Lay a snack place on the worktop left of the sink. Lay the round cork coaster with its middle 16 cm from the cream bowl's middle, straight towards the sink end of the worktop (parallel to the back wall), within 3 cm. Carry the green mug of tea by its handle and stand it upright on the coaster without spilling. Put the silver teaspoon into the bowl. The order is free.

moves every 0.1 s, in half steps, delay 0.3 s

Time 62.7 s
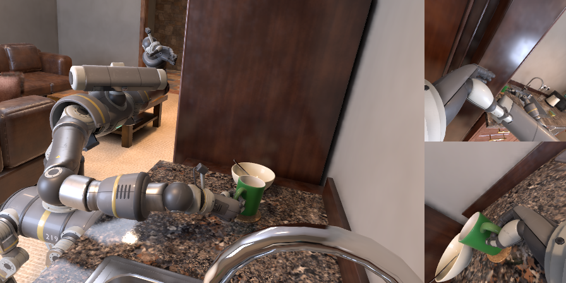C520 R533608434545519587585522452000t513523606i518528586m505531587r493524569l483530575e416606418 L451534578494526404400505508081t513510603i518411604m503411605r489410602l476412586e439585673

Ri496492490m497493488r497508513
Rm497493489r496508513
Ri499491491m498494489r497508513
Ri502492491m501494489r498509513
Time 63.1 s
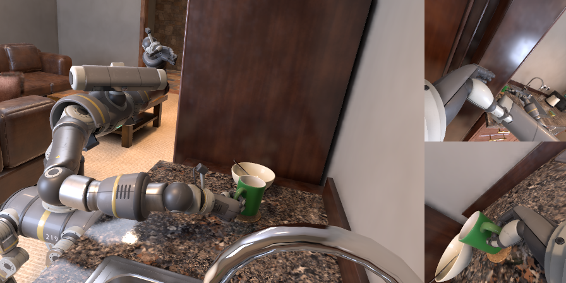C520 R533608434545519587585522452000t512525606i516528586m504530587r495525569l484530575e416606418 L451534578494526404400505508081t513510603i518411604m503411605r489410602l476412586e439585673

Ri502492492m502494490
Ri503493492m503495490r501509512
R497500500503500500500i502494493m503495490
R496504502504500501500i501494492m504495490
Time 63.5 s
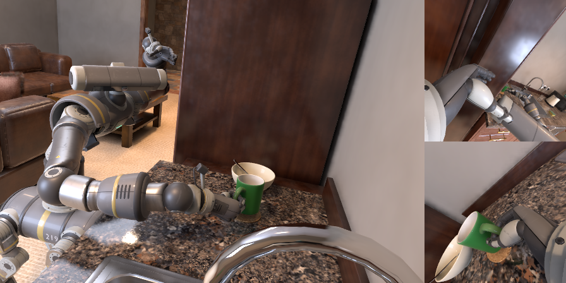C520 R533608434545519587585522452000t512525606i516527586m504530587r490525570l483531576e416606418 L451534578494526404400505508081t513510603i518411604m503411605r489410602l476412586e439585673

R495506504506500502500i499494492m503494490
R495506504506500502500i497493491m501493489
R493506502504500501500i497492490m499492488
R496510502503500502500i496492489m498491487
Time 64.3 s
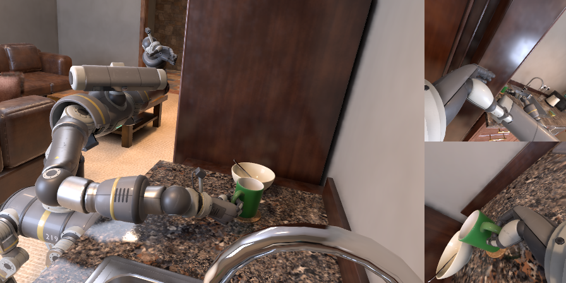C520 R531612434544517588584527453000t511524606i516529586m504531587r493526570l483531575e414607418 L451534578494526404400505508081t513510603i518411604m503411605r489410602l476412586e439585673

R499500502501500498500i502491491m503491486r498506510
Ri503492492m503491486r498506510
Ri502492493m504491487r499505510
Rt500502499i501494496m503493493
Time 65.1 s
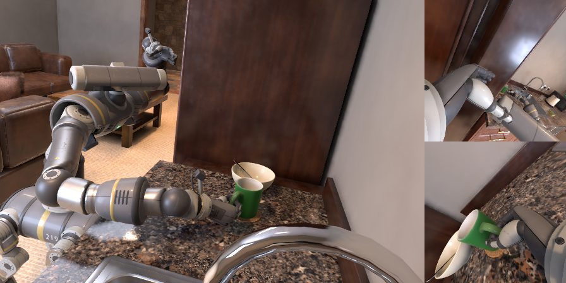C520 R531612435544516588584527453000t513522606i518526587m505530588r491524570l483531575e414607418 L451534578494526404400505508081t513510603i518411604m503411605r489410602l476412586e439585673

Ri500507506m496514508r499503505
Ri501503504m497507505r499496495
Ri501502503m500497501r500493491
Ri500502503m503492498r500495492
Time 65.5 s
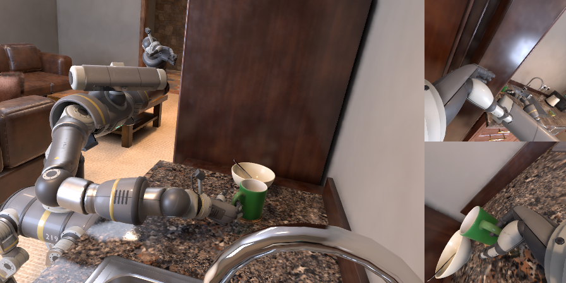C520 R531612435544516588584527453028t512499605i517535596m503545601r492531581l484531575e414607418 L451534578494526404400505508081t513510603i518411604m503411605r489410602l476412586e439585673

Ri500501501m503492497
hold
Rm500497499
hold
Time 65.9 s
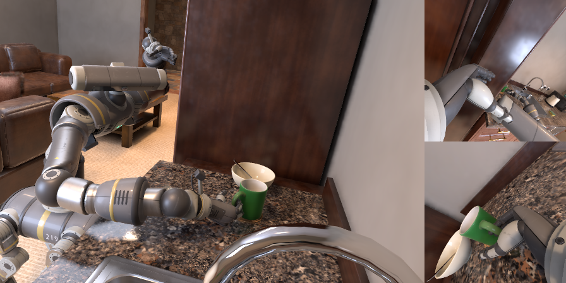C520 R531612435544516588584527453032t512498605i517540602m503546604r492527575l483530575e414607418 L451534578494526404400505508081t513510603i518411604m503411605r489410602l476412586e439585673

Rm500499499
R502500494m500498498
R504500485
R504500478m501498498
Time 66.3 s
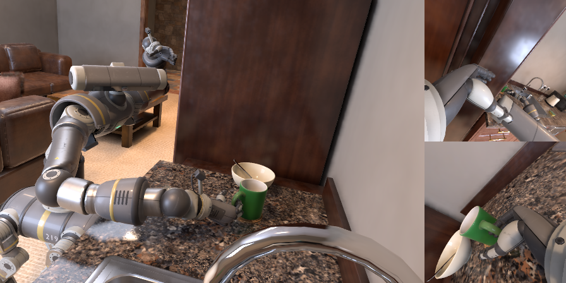C520 R531612435544516588584527453031t512498605i517539602m503543603r492527574l483530575e414607418 L451534578494526404400505508081t513510603i518411604m503411605r489410602l476412586e439585673

R505500474m501498499
R497498470m501499500
R482496467m500500501
R465492464m499501502
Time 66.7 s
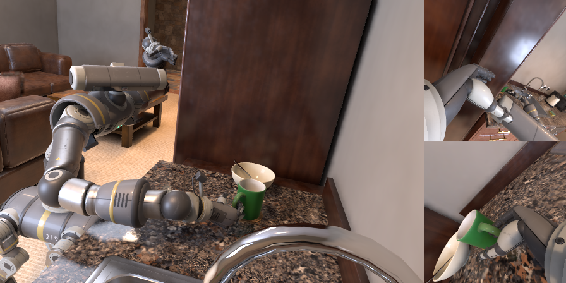C520 R532613431544516588584527453030t512498605i517539602m504541601r492527574l483530575e415608419 L451534578494526404400505508081t513510603i518411604m503411605r489410602l476412586e439585673

R453486463m498501501
R445478467
R437466473m498499499
R440460480m500499498
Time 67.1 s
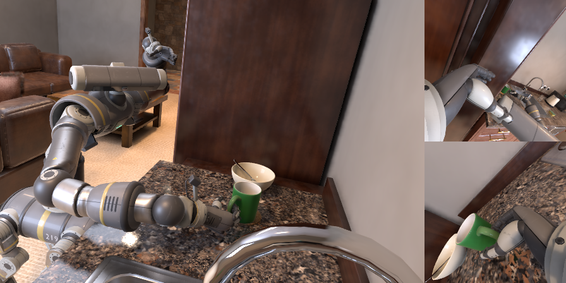C520 R527611424544516588584527453030t512498605i517539602m504543604r492527574l483530575e413608418 L451534578494526404400505508081t513510603i518411604m503411605r489410602l476412586e439585673

R448462483m501499499
R460472487
R469478492m501500500
R481486496
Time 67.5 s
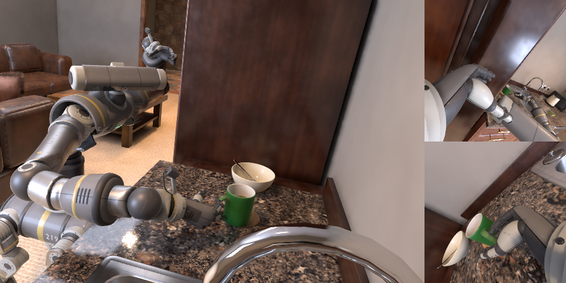C520 R514604419544516588584527453030t512498605i517540602m502542602r492527574l483530575e402603415 L451534578494526404400505508081t513510603i518411604m503411605r489410602l476412586e439585673

hold
hold
hold
hold
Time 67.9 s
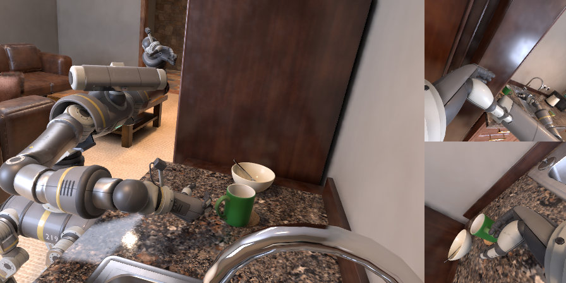C520 R508600417544516588584527453030t512498605i517540602m504542602r492527574l483530575e395599415 L451534578494526404400505508081t513510603i518411604m503411605r489410602l476412586e439585673

hold
hold
hold
Rt500513500i500513503m500513503
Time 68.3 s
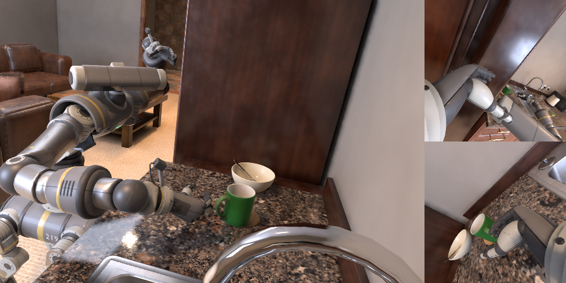C520 R508600417544516588584527453030t512498605i517540602m504542602r492527574l483530575e395599415 L451534578494526404400505508081t513510603i518411604m503411605r489410602l476412586e438585673

Rt500525500i500512503m500512502
Ri500512502m500512502
Ri500513501m500513501
Ri500513501
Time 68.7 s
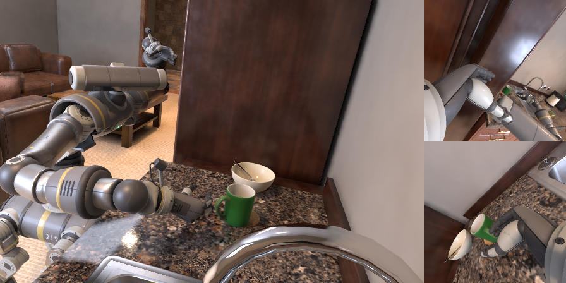C520 R508600417544516588584527453030t512501605i518543603m504545603r492527574l483530575e395599415 L451534578494526404400505508081t513510603i518411604m503411605r489410602l476412586e438585673

hold
Ri500504500
Rm500501500
hold
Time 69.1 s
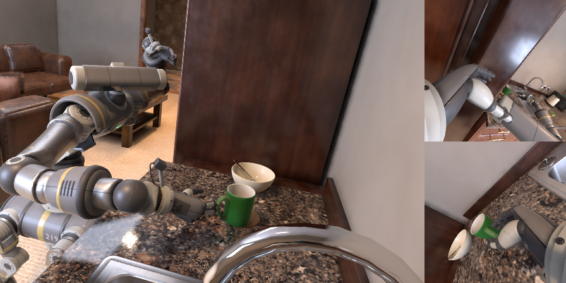C520 R508600417544516588584527453028t513522605i518562605m504563605r492527574l483530575e395599415 L451534578494526404400505508081t513510603i518411604m503411605r489410602l476412586e439585673

hold
R499502502497506500500
R499506504494512498500
R500508507492520497500
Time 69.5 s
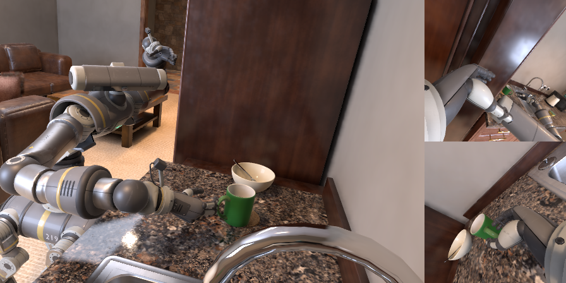C520 R509600417544516588584527453029t513523605i518564605m504564605r492527574l483530575e396599415 L451534578494526404400505508081t513510603i518411604m503411605r489410602l476412586e439585673

R501510508490526497500
R500512510488530499500
R499512512488532496500
R499510512489526494500
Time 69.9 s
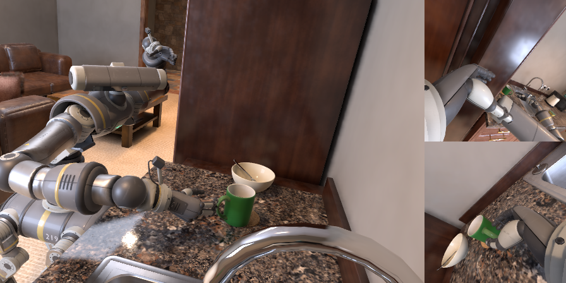C520 R509601418554519582578523443029t513523605i518564605m504564605r492527574l483530575e392598414 L451534578494526404400505508081t513510603i518411604m503411605r489410602l476412586e439585673

R498508509492520497500
R500508507493518500500
R500506507493518500500
R500506507494518498500
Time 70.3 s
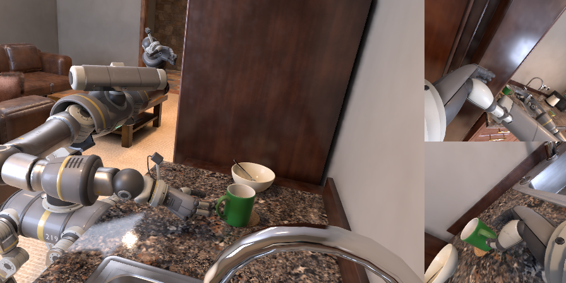C520 R509604420570524567565516426029t513523605i518564605m504564605r492527574l483530575e385594415 L451534578494526404400505508081t513510603i518411604m503411605r489410602l476412586e439585673

R500508507494518498500
R501508506492520497500
R502506507491520496500
R502506507492520497500
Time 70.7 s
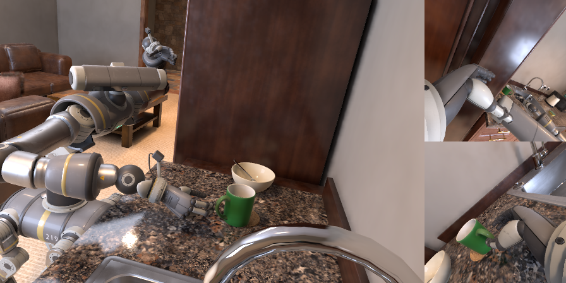C520 R509605421578526557556512418029t513523605i518564605m504564605r492527574l483530575e384593415 L451534578494526404400505508081t513510603i518411604m503411605r489410602l476412586e439585673

R501506506494516498500
R499502504496512499500
R500500503498506499500
hold
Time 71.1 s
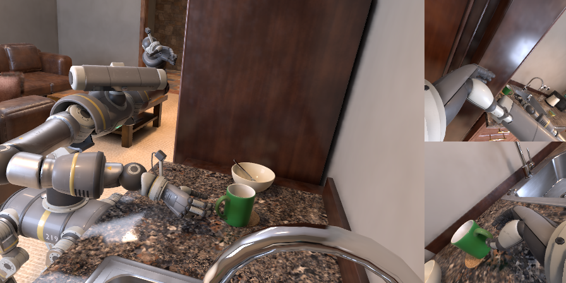C520 R510607422586528542543505410029t513523605i518564605m504564605r492527574l483530575e384593415 L451534578494526404400505508081t513510603i518411604m503411605r489410602l476412586e439585673

hold
R503502500
R517506508500504500500
R531510515500508500500
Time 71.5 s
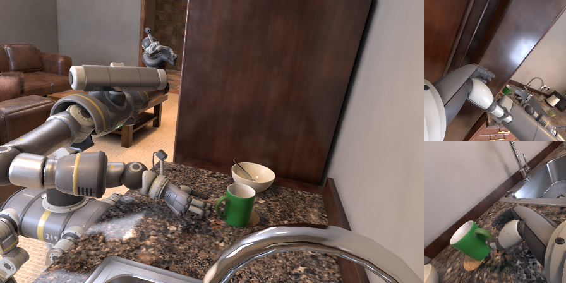C520 R510607423588527539539504408029t513523605i518564605m504564605r492527574l483530575e385594415 L451534578494526404400505508081t513510603i518411604m503411605r489410602l476412586e439585673

R538512519500508500500e546526499
R538512516e546522502
R532508514500502500500e536520502
R524510511e530516503
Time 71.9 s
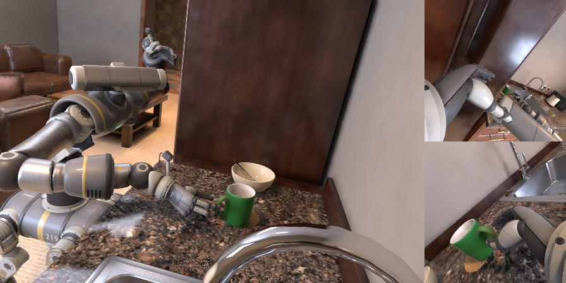C520 R515609425589527535536504407029t513523605i518564605m504564605r492527574l483530575e389597415 L451534578494526404400505508081t513510603i518411604m503411605r489410602l476412586e439585673

hold
hold
R500498500r501499499
hold
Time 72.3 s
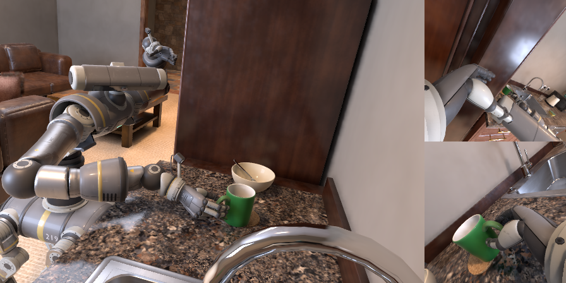C520 R521611427590528534534504406029t513523605i518564605m504564605r492526574l483530575e397602415 L451534578494526404400505508081t513510603i518411604m503411605r489410602l476412586e439585673

Rt500507500i500494500m500493500
Ri501491501m499490501
Ri500482495m500483493r499500500
Ri500482494m501483492
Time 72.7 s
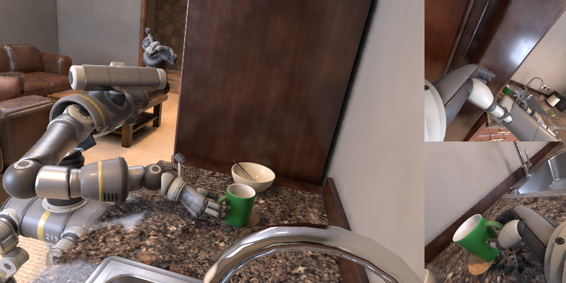C520 R521611427590528534534504406029t513523605i518564605m504564605r493526573l483530575e398602415 L451534578494526404400505508081t513510603i518411604m503411605r489410602l476412586e439585673

Ri499483493m501484491r498501501
Ri499484491m501486489
Ri498485490m501488489
Ri499486489m500488487r501503504
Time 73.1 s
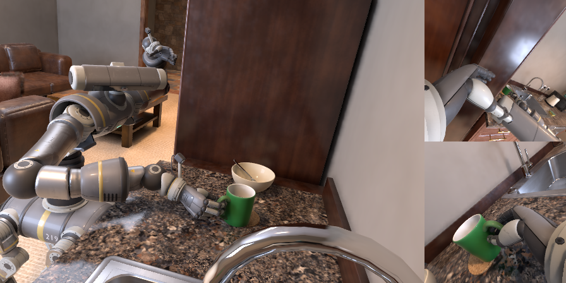C520 R521611427590528534534504406003t513529605i518545601m504544599r492525573l483530575e398602415 L451534578494526404400505508081t513510603i518411604m503411605r489410602l476412586e439585673

Ri498487488m500489487r502505508
Ri498487488m499490487r501508511
Ri498488487m499490486r500509513
Ri499488487m500490486r499508513
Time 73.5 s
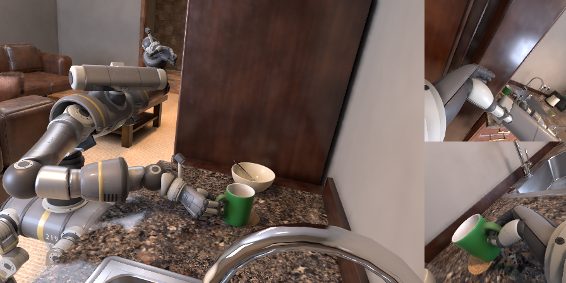C520 R521611427590528534534504406000t512527605i517533594m504533589r492523569l483530575e398602415 L451534578494526404400505508081t513510603i518411604m503411605r489410602l476412586e439585673

Ri500488487m502491486
Ri501489487m503491487r496508513
Ri502489487m504492487
Ri501489487r496508513
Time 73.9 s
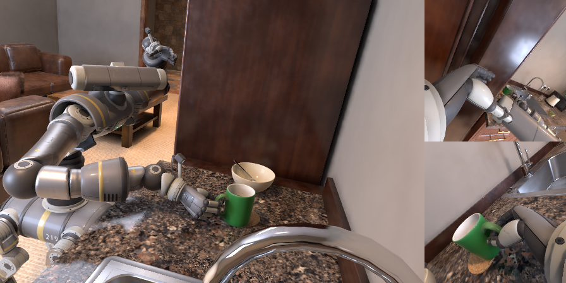C520 R521611427590528534534504406000t512525605i516530591m504531588r496524569l484530575e398602415 L451534578494526404400505508081t513510603i518411604m503411605r489410602l476412586e439585673

Ri500489487m502492488
Ri498490487m500493488
Ri496491487m498493489
Ri496492488m498495490r501509513
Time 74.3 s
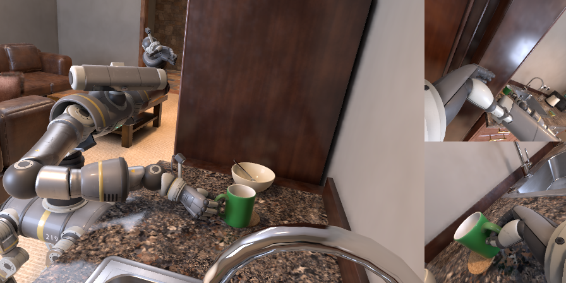C520 R521611427590528534534504406000t513524606i517529588m506530587r491523569l483531575e398602415 L451534578494526404400505508081t513510603i518411604m503411605r489410602l476412586e439585673

Ri496492488m497496491r502509513
Ri498492489m498497492
Ri500492489m500497492
Ri502492490m502496492r499509513
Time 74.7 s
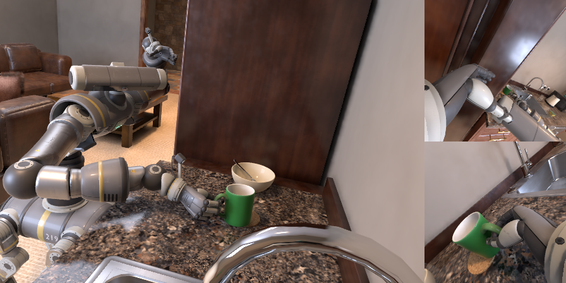C520 R521611427590528534534504406000t512524606i515528586m504530587r491523569l483531576e398602415 L451534578494526404400505508081t513510603i518411604m503411605r489410602l476412586e439585673

Rm502495490r498509513
Ri503492490m503493489
Rm504492488r496509513
Ri501491490m504491487
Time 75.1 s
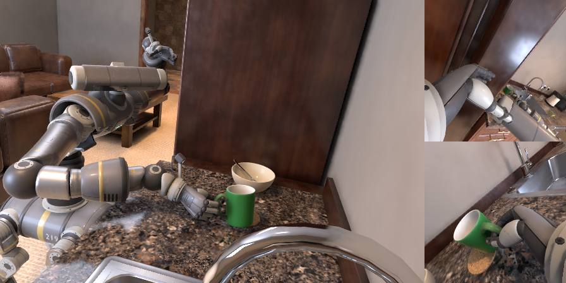C520 R521611427590528534534504406000t513525606i517529586m504532588r495525571l484531575e398602415 L451534578494526404400505508081t513510603i518411604m503411605r489410602l476412586e439585673

Ri499490490m502490487
Ri497490490m500490486r496509513
Ri496491490m498490486
R499492502i495491490m497490486r497509513
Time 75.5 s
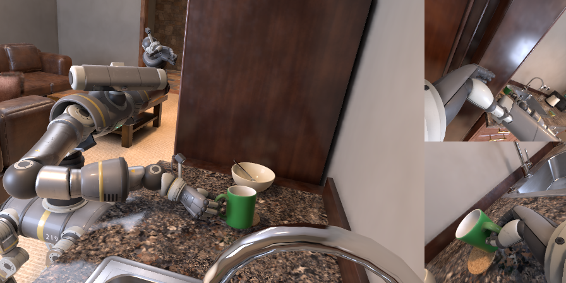C520 R521611427590528534534504406000t513524606i517529587m505532588r495525571l484531575e398602415 L451534578494526404400505508081t513510603i518411604m503411605r489410602l476412586e439585673

R500484503m497491487
R506480509501500498500i498491490m498492487
R513484520504500501500i501492489m500493488
R517492525506500502500i502493490m503493489r501510513
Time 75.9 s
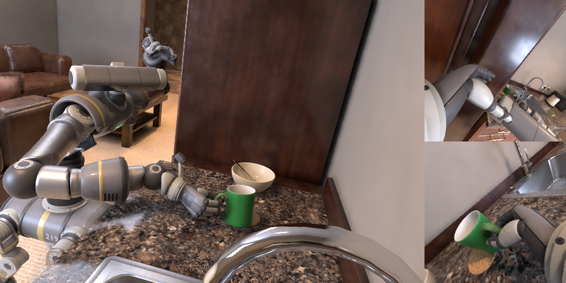C520 R521610427590528534534504406000t511523606i515528586m504530587r491524571l483531576e398602415 L451534578494526404400505508081t513510603i518411604m503411605r489410602l476412586e439585673

R518496526506500502500i502494491m503494490
R514498521i503494491m503495490
R511498516502500501500m503495491r498509513
R506498509502500501500i501492490m502495490
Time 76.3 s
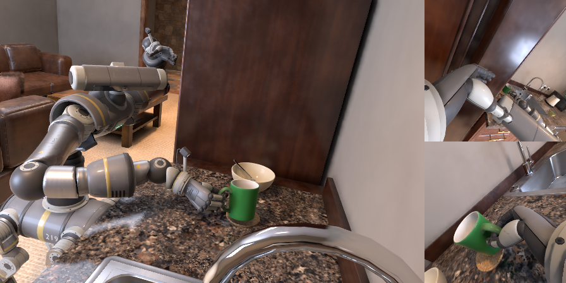C520 R524608432589528535534507406000t512524606i517528586m504530587r493524570l483531576e402603415 L451534578494526404400505508081t513510603i518411604m503411605r489410602l476412586e439585673

R502496504i498491490m501494490
Ri497490490m498493490r497509513
Ri496491490m498493489
Ri495491491m497493489
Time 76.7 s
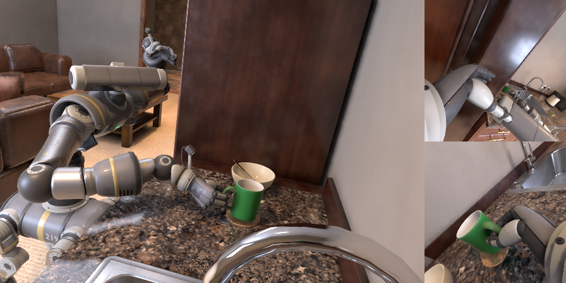C520 R526608434589529535534509406000t513525606i518529587m505531588r494524570l484531575e406604416 L451534578494526404400505508081t513510603i518411604m503411605r489410602l476412586e439585673

Ri496491490r499510513
Ri498491490m499492488
Ri501491489m502492488r500509512
hold
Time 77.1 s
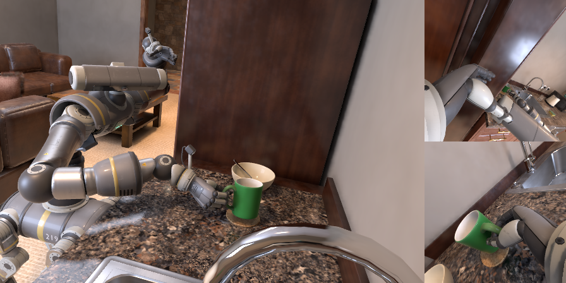C520 R526608434589529535534510406000t511524606i515528587m504531588r491525571l483531576e406604416 L451534578494526404400505508081t513510603i518411604m503411605r489410602l476412586e439585673

Ri502492489m503492488r501508511
Ri503492490m504492488
Rr499509513
Ri501492489m503492488r497509513
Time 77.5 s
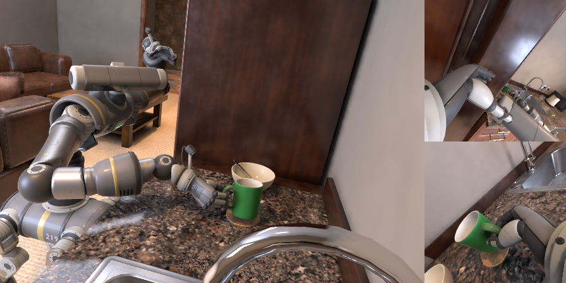C520 R526608434589529535534510406000t511523606i516528587m504531588r492525571l483531576e406604416 L451534578494526404400505508081t513510603i518411604m503411605r489410602l476412586e439585673

Ri498491488m501492488r497509513
Ri497491488m498492488r497509513
Ri496491488
Ri495491489m497493489
